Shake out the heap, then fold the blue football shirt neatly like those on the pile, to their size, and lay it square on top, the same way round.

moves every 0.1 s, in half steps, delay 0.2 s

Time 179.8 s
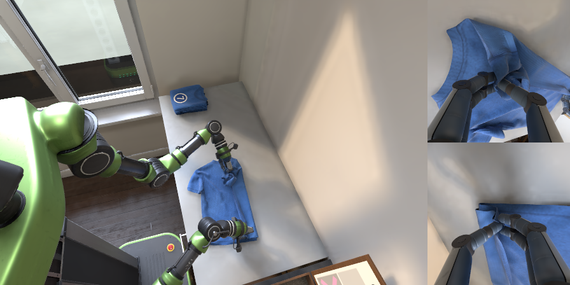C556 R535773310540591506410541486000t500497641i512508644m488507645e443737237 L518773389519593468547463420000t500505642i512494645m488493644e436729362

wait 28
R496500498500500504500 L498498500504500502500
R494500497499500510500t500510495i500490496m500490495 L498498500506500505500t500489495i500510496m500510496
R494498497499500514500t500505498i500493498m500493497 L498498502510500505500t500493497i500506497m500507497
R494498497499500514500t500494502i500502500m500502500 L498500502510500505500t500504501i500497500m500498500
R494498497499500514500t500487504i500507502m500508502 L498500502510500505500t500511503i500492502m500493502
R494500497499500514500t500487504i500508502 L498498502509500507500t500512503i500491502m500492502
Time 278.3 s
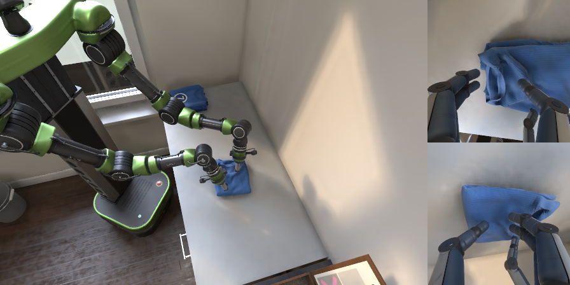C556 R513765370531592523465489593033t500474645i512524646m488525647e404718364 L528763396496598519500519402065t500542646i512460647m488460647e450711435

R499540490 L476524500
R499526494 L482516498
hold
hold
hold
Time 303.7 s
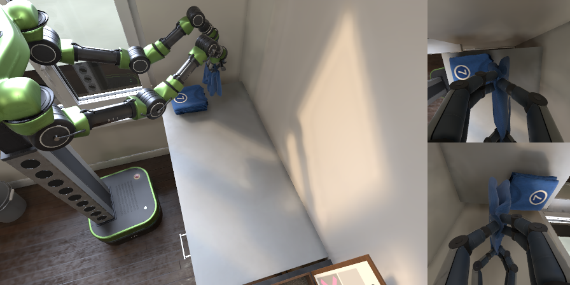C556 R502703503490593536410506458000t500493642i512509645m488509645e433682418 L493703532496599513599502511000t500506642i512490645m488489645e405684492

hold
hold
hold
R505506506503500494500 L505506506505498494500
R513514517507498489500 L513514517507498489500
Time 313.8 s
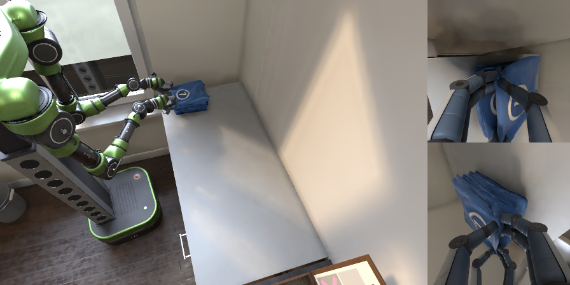C556 R441759490550567554440573467000t500493642i512509645m488509645e376736372 L433759520560571537575434505000t500506642i512490645m488490645e315736451

hold
hold
hold
R496500496 L494500497
R492502495t500512494i500488495m500488495 L490502497t500488494i500512495m500512495
R492502495t500510496i500490496m500490496 Lt500491496i500509497m500509497
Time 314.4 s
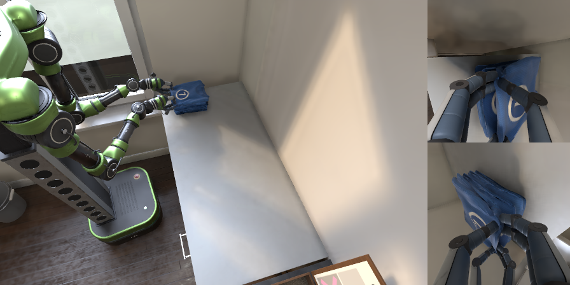C556 R440759490551566555441573467000t500493642i512509645m488509645e376736371 L433759520560571537575434505000t500506642i512490645m488490645e314736450

Rt500508497i500491497m500491497 L494498497t500492497i500508497m500508497
R496498498t500505498i500495498m500495498 L496498498t500496498i500505498m500505498
R496498498t500497501i500501500m500501500 L496498498t500504501i500499500m500499500
Rt500492503i500506501m500506501 Lt500509503i500495501m500496501
Rt500492503m500506501 Lt500509503m500495501
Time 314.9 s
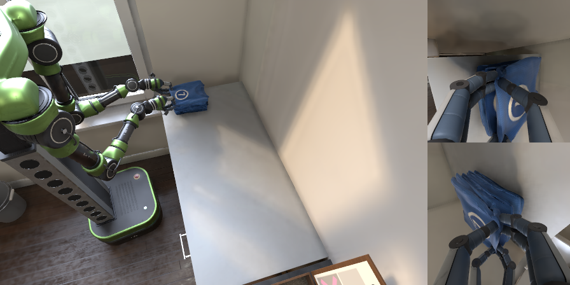C556 R439759490551566555441573467001t500491643i512510645m488510646e375736371 L432759520560571537575434505001t500508643i512490646m488489645e314736450

Rt500493503i500506502m500505501 Lt500508502i500496501m500495501
Rt500494501i500508502m500505501 Lt500506501i500495501m500492502
Ri500509501m500504500 Lt500504500m500491501
R498498498i500510502 L498498498i500497500m500491502
Ri500510502 Lm500491502
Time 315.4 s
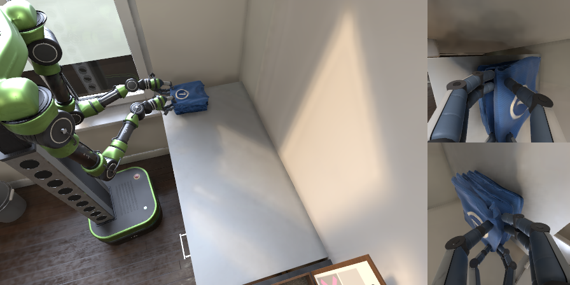C556 R439759490551566555441573467018t500481646i512515646m488517647e375736371 L432759520560571537575434505018t500519646i512483647m488485646e314736450

Rt500497500i500512502m500504500 Lt500503500i500496500m500489502
Rt500496500i500512501m500504500 Lt500504500i500496500m500488501
R498500498i500512501 Lt500503500
Ri500503500 Lm500499500
Rt500496500m500504500 L498496498t500504500i500495500m500501500
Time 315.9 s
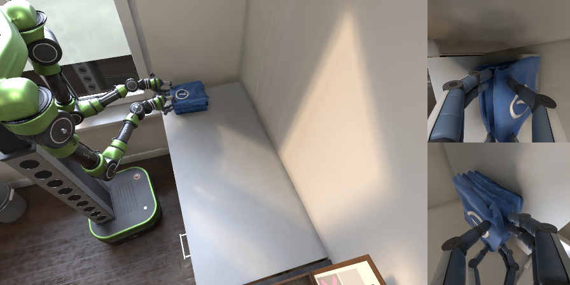C556 R439759490551567554441573467029t500477646i512526647m488521647e375736371 L432759520560571537575434505029t500523646i512479647m488474647e313736450

Lm500502499
Ri500498500 L496496498
R498498498
R496496498500500502500 L498496498
R490490495497500506500 L492490495500500504500
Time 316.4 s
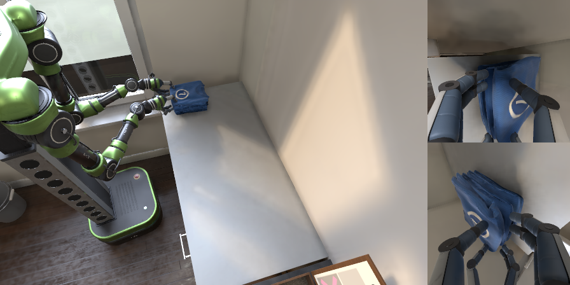C556 R439759490551566555441573467036t500473646i512526647m488525647e375736370 L431759520560571537575434505036t500527646i512474647m488474646e313736449

R484484495497500512500 L485484493497500510500
R479480492497500514500 L479480492495500516500
R479478492495500516500 L479478492494500518500
R484464495494500518500 L484464495494500520500
R492450497494500522500 L492450497494500520500
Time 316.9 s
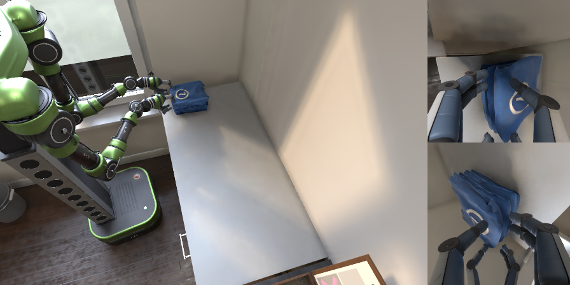C556 R436756489546571553435568465036t500473646i512526647m488526647e375736370 L428756519555576536580440506036t500527646i512474647m488474646e313736449

R498438498494500522500 L498438500494500522500
R504436498492500521500 L502436500494500522500
R520442496490506523500 L514436499492500521500
R539448493488512523500 L526438496490500521500
R553454491484516525500 L538440497490500523500
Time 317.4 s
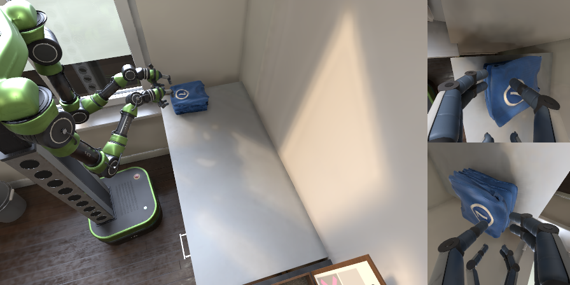C556 R436745488534580549425554463036t500473646i512526647m488526647e378735376 L428745518542585532588453508036t500527646i512474647m488474646e321737455

R559456489484516525500 L542442498490500523500
R561456489484516523500 L543442496490502521500
R559456489484516523500 L541442496488502521500
R559456489484518523500 L541440496488502521500
R555458489484516523500 L539444495490502521500
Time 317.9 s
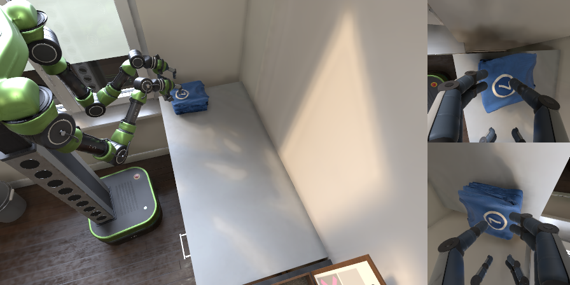C556 R448736486524591535413536467036t500473646i512526647m488526647e387730391 L437733518528593525594469511036t500527646i512474647m488474646e342736467

R539470491489512515500 L526460496
L512478497497500508500
R504492496
L498494496
hold
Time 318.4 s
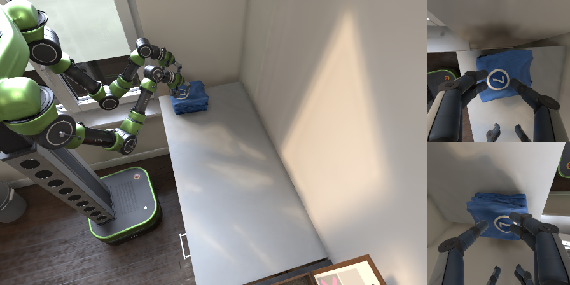C556 R456731485516595527407524472036t500473646i512526647m488526647e394725399 L442725518519596520597479511036t500527646i512474647m488474646e356731474

hold
R500500498
hold
R500500498
R500500498 L498500498
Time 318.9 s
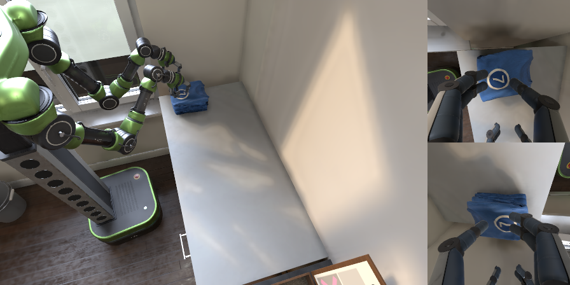C556 R456730485517595527407524472036t500473646i512526647m488526647e394724399 L442725518519596520597479511036t500527646i512474647m488474646e356731474

hold
hold
hold
R508512479504500504500 L512512495498502504500t500502500i500498500m500498500
R515526461507502507500 L525526490493502507500t500504500i500496500m500496500
R523536448509502509500 L535536487491502509500t500504500
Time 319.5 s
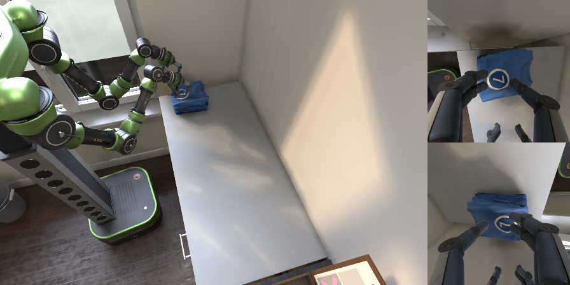C556 R456731485517595527407524472036t500473646i512526647m488526647e394725399 L442726518519596520597479511036t500527646i512474647m488474646e356731474

R527538442509502509500 L539538485491502511500t500504500i500497500m500497500
R527538442509502509500 L537540487491504511500t500504500i500496500m500496500
R525538444509502509500 L535542487491504511500
R525538444511502509500 L531546489491502509500
R525538444511502509500 L527548488491502507500
